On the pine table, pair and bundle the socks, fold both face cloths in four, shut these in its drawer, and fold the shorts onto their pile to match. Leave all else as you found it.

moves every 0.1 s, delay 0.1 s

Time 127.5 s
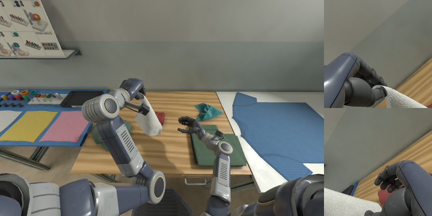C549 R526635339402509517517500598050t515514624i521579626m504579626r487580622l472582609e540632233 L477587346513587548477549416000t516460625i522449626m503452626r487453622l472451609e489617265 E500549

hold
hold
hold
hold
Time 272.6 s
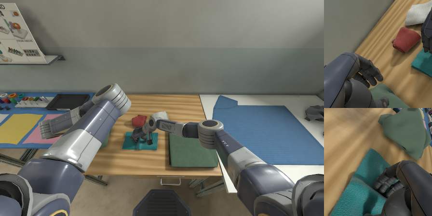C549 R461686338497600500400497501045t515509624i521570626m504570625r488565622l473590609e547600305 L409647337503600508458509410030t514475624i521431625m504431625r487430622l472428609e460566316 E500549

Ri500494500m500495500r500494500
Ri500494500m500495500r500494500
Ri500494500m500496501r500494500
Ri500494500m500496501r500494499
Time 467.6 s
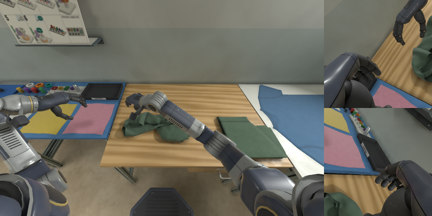C549 R462622355476595521427468560060t515509625i521584626m504585626r488585621l472587609e557609297 L404600333515596521443526422060t515491624i521416625m504416625r487416622l472413609e404615262 E500549

R551488493500498500500
R551490494500498500500
R551491495500498500500
R551493495500498500500
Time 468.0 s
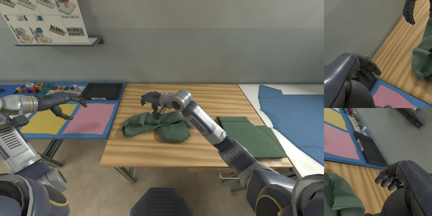C549 R484617353474594521426467558060t515509625i521584626m504585626r488585621l472587609e572614289 L403600333515596521443526422060t515491624i521416625m504416625r487416622l472413609e404615262 E500549

R551495496500497500500
R551496497500497500500e523503480
R551498497500497501500e522501481
R551500498500496501500
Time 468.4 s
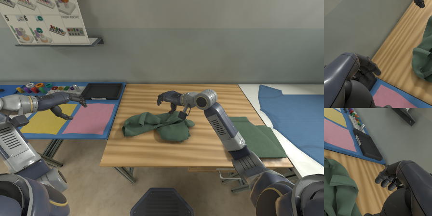C549 R509615352472594521424465554060t515509625i521584626m504585626r488585621l472587609e584617277 L403600333515596521443526422060t515491624i521416625m504416625r487416622l472413609e404615262 E500549

R551502499500495500500
R551504500500494500500
R550508500500494501500
R550510500500494501500
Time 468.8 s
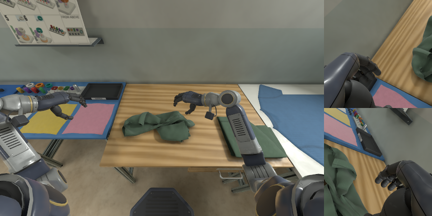C549 R531617352469593519420464548060t515509625i521584626m504585626r488585621l472587609e590618270 L403600333515596521443526422060t515491624i521416625m504416625r487416622l472413609e404615262 E500549

R550512501500494500500
R550513502500494500500
R548515502500494501500e514491499
R544516502500495501500
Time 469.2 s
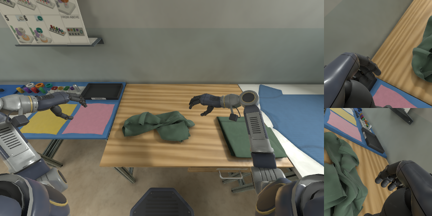C549 R551622353467593517417463541060t515509625i521584626m504585626r488585621l472587609e593617268 L403600333515596521443526422060t515491624i521416625m504416625r487416622l472413609e403615263 E500549

R534512501500496500500
R522508501500497499500
R511504500
hold
